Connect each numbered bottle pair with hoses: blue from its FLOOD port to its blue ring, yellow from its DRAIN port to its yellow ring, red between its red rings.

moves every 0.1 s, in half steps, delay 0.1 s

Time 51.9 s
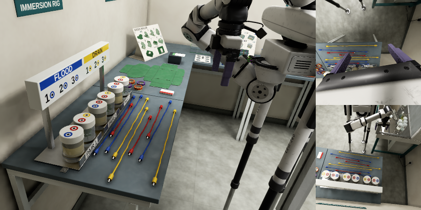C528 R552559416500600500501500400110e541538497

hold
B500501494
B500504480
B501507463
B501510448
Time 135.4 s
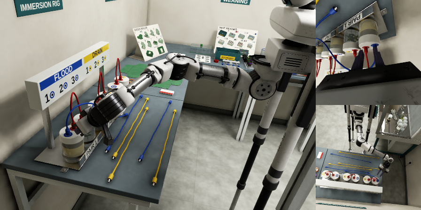C528 R443620423445570545449514415027e523571471

R610504564527458457500e517466599
R593516586527454455500e524474606
R571524605525452455500e533478611
R551530623523450455500e541484614
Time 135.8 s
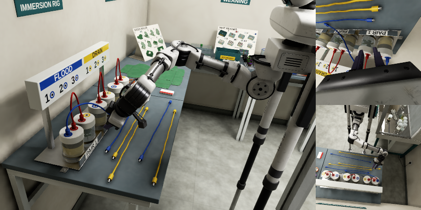C528 R464621437453577542486540410027e526564492

R536536633523450455500e550490615
R530538637521448457500e555492606
R528538638519448457500e562492602
R530536637517446458500e567496595
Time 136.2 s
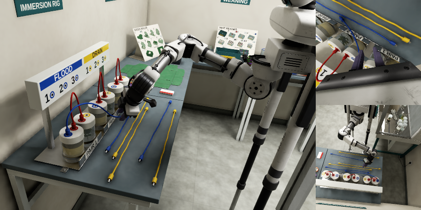C528 R472629464463584539533551421027e536561515

R528536636515446460500e568498585
R525538630514446462500e567502575
R518540623512450464500e559506562
R504546604509460471500e541516544
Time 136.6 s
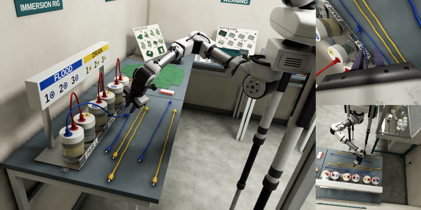C528 R477637492474590535573543446027e551560534

R488550584506470479500e519522524
R474552557505482487500
R468550534502492496500
R470538516500496500500
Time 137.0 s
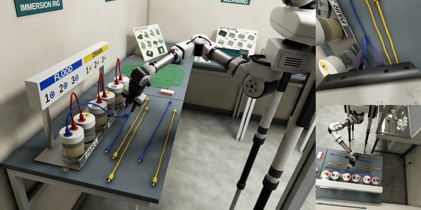C528 R474647508480592534587533463027e556565540

R479524510
R489510505
hold
hold
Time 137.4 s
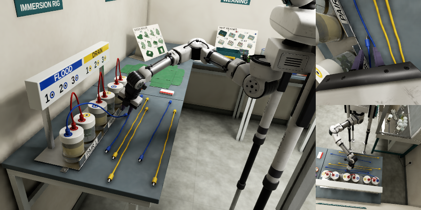C528 R470651510479592534587533464027e554569539

hold
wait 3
R502506504499502508500
R503512512498504516500
R505522522497506525500
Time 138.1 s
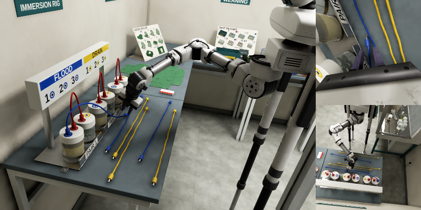C528 R471652510476591534585536463027e554570539

R501526526497506529500e533516528
R498528520497504523500e524512519
R495524513497502512500e509516509
R493520509
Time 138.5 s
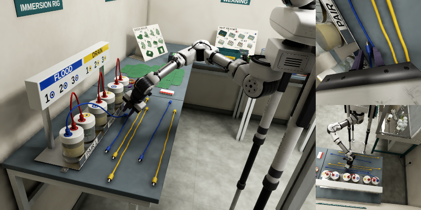C528 R471658515462586533577549459027e561572545

R495512507
R496510504
hold
hold
R496514502
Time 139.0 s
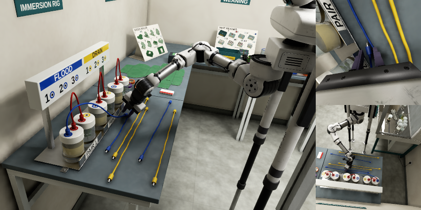C528 R470659516461586532576550459027e561574545

R492518503
hold
hold
hold
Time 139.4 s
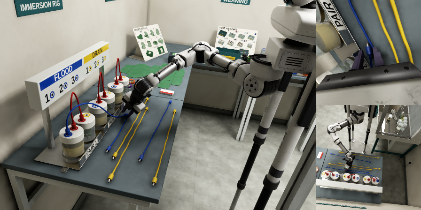C528 R470659516461586532576550459027e561575545

R494518503502502500473
hold
hold
hold
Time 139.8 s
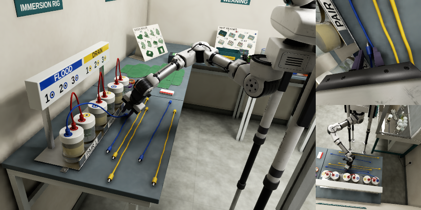C528 R469659516462586533576550459027e560575545

hold
R498512502
hold
hold
hold
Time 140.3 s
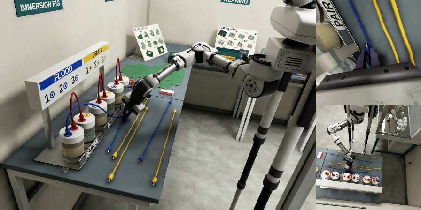C528 R469660516461586533576550459013e560575545

R498502502
R498490502
R498478502
R500470500
R500478498
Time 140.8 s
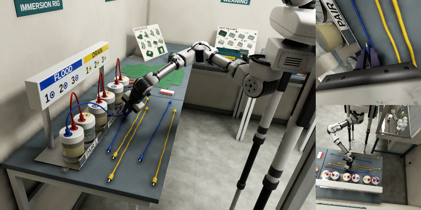C528 R469657516462586533576550458013e560574545

hold
hold
hold
R504490500500498500500
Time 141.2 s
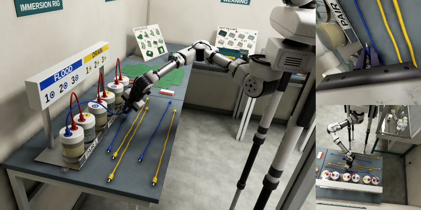C528 R469655516462586533576550459013e561573545

R505476495500496500500e508476501
R504456485502490498500
R501438474504482496500
R495416460503472494500
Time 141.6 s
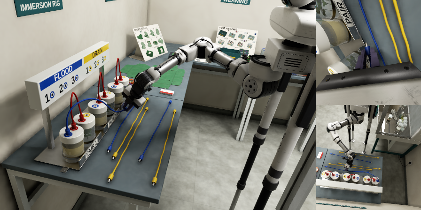C528 R470648514461586532579550463013e562569545

R488398449505462491500e502442486
R481384438509452491500e497438478
R474380431511446491500e490466481
R472380431511444491500e486482482
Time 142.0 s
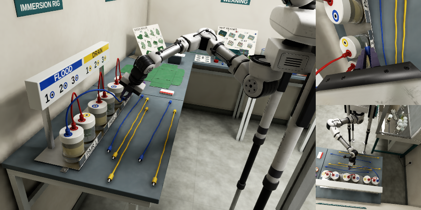C528 R467626502458587524589546491013e562557542

R470382431511444493500e476498481
R465388426511444495500e467494472
R460400418512444497500e459484458
R451418409512444499500e451480445
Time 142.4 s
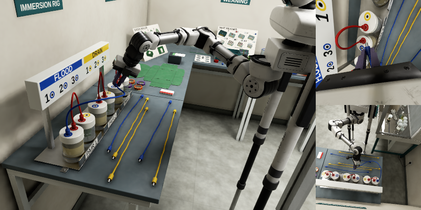C528 R460602487455588513587540531013e558555538

R442432400512444501500e442486432
R433450391514444500500e434494421
R428464386514444502500e431502411
R423484388515444504500e435512409
